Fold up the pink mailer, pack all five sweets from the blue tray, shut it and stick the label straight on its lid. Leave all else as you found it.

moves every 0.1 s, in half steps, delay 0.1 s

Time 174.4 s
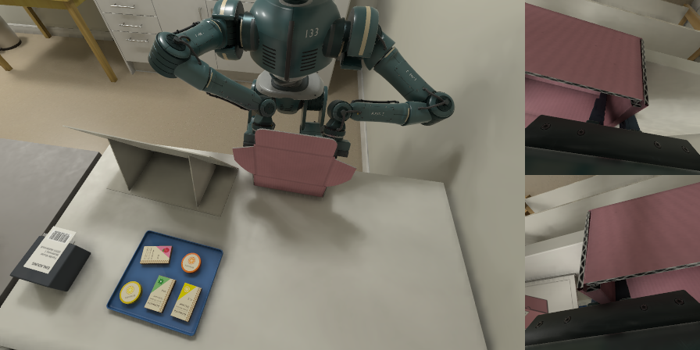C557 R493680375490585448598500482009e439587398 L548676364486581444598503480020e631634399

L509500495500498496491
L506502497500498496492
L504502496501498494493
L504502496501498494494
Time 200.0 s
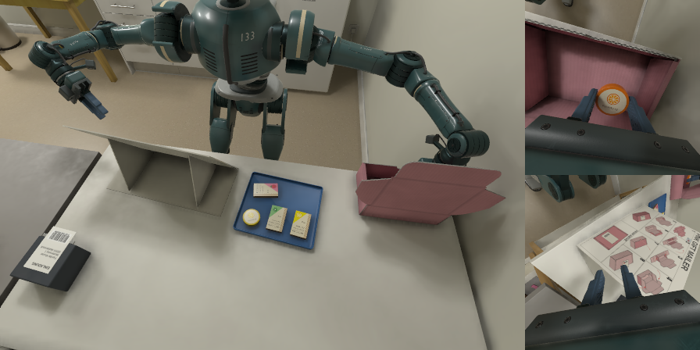C557 R367641403557571458569431476030e349624496 L616669344500600500599500485053e604612418

L500570500
L500548500500500500513
L500524500
hold
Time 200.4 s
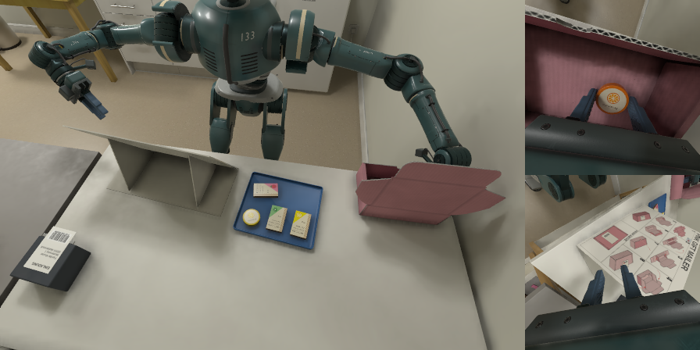C557 R367641403557571458569431476030e349624496 L617682344500600500599500485060e603614417

hold
L500492500
L500468500
L498436499
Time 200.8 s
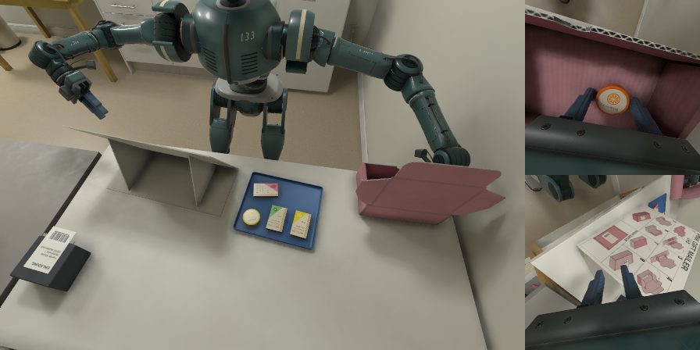C557 R367641402557571458569431476030e349624496 L616680344500600500599500485066e603614417

L489404503
L473392506
L435412512
L398448516
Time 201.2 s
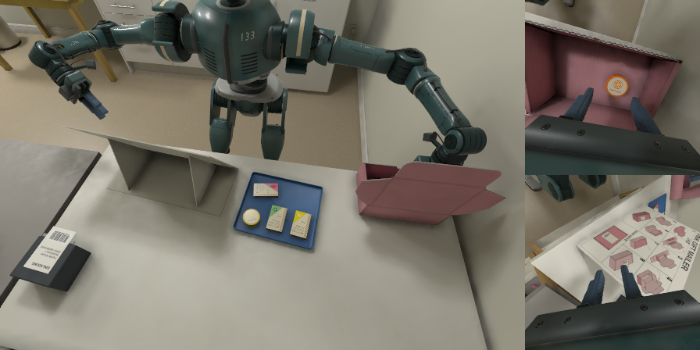C557 R367641403557571458569431476030e349624496 L610661345500600500599500485066e605609420

L373478521
L363494524
L359500525
L359502525502500501497
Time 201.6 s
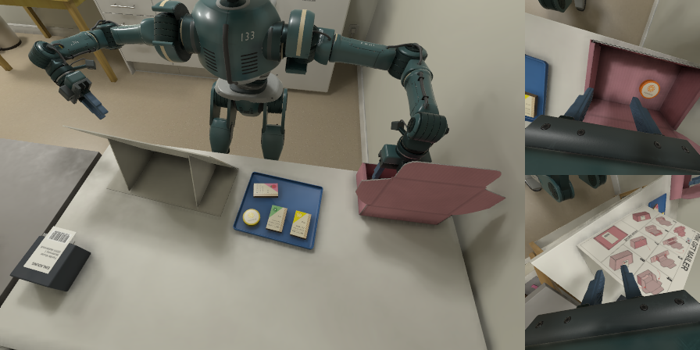C557 R367641403557571458569431476030e349624496 L586657349501600499599499485066e605608422

L359502525502500501497
L357502524e479518449
L357500524e470520437
L361500519e461526428
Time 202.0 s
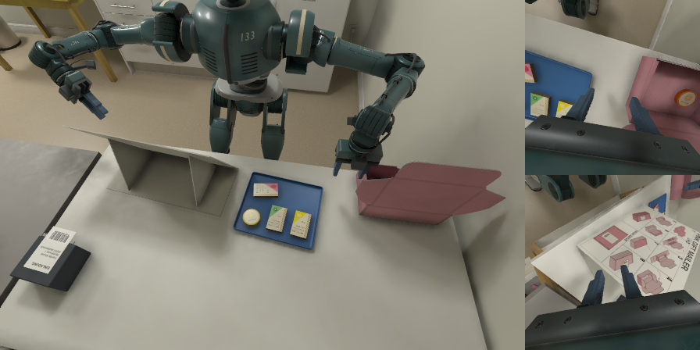C557 R367641403557571458569431476030e349624496 L557657354501600500599499485063e603612415

L377502497501502503500e451530420
L399502462501504503500e438526414
L429502417501508503500
L451500387500510500500
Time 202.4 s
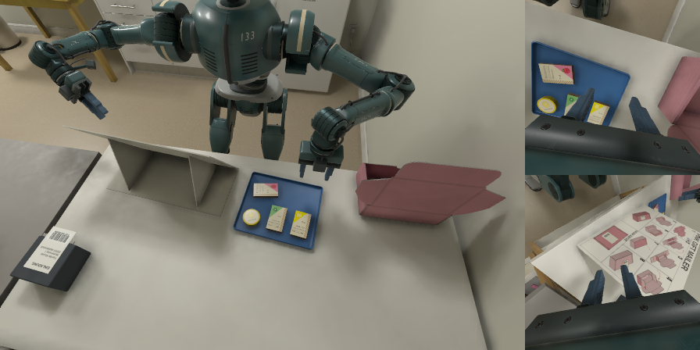C557 R367641403557571458569431476030e349624496 L534657350500600500599500483063e592617398

L454500385500512500500
L441504404499512502500
L421522446497510501500
L408540484498508499500
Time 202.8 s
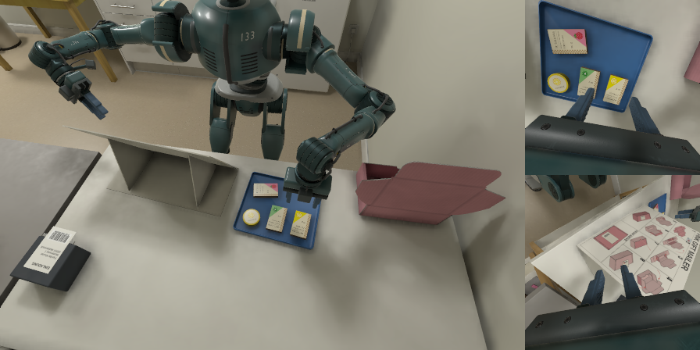C557 R367641402557571458569431476030e349624496 L522658328500600501597500475063e575619382

L423556504498506499500
L448558506
L477540505
L493514502
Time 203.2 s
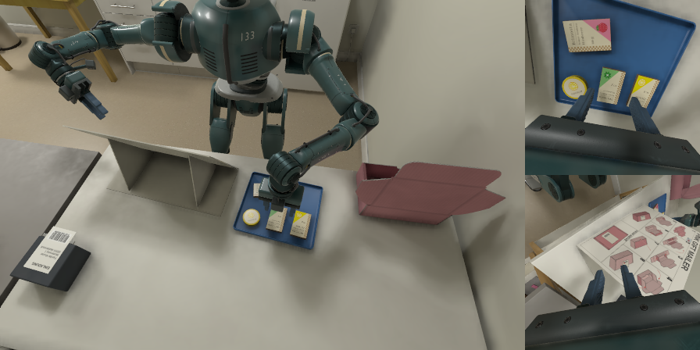C557 R367641403557571458569431476030e349624496 L508669329500600500596500472063e565625377

hold
hold
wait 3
L502500501
hold
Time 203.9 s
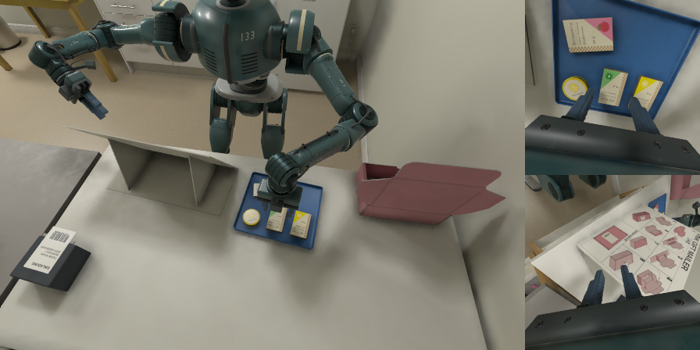C557 R367641403557571458569431476030e349624496 L508669329500600500596500472063e564625377

hold
hold
L499532497e498504499
L499562496
L501566496
